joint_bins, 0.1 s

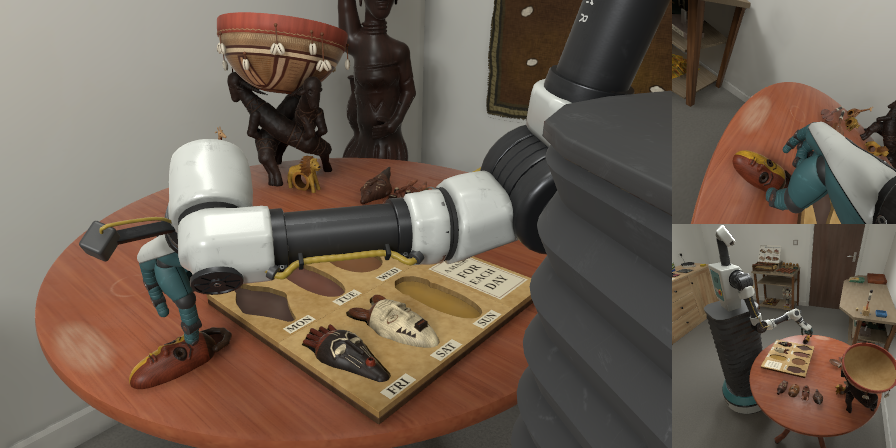R joints 3 10 89 -24 -73 65, 429 -385 61, 1 -2 -100, 49 -87 2, 37, tips 15 11 124, 15 82 125, 6 44 74, -10 40 66, -22 39 59. Torso joints 422. Base. Camera 337 195 436, -16 -89 -42, -98 20 -4

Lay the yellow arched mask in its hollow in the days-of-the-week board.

127 128 125 127 131 129 99 128 128 128 128 128 128 128 128 128 128 128 128 128 128 128 128 128 128 128
